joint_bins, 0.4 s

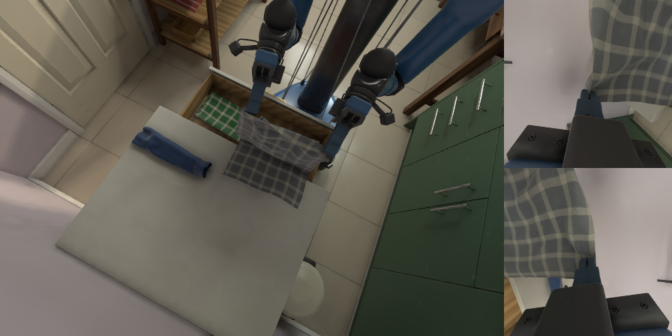R joints -5 2 140 5 -74 -93, 555 -152 1029, 91 17 -38, 37 7 92, 2. L joints -29 5 133 -26 -75 -71, 557 60 1020, 92 -2 -38, -38 1 -93, 2. Torso joints 587. Base. Camera 845 -52 1521, -30 -6 -95, -45 89 8

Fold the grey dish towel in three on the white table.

129 131 110 130 141 126 0 134 130 111 132 141 131 0 128 128 128 128
